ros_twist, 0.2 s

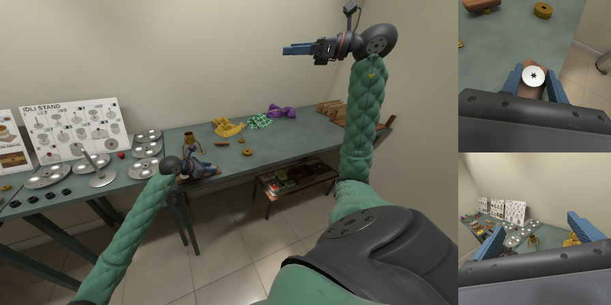R 532 -535 508, 86 50 -7, 50 -86 3, 110. L 644 -269 34, 11 -85 -52, -99 -13 0, 41. Camera 133 -52 540, 68 -42 -60, -53 -85 0

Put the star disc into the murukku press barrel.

right_twist: {linear: {x: 0.000, y: 0.000, z: 0.000}, angular: {x: 0.00, y: 0.00, z: 0.00}}
right_gripper: {position: 0.110}
left_twist: {linear: {x: 0.014, y: 0.001, z: 0.105}, angular: {x: 0.00, y: 0.01, z: 0.09}}
left_gripper: {position: 0.036}
